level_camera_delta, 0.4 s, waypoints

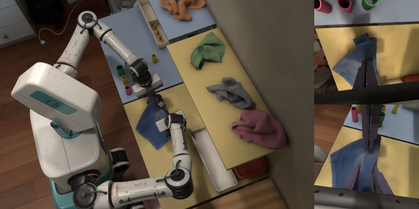R -87 1462 691, -21 86 46, 89 -1 45, 42. L -125 1440 759, 21 96 -20, 89 -10 45, 3. Base. Camera 1515, -8 88 47, 100 9 0

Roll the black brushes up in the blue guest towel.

R500480500502501495497 L501481500503501495497 B500500500
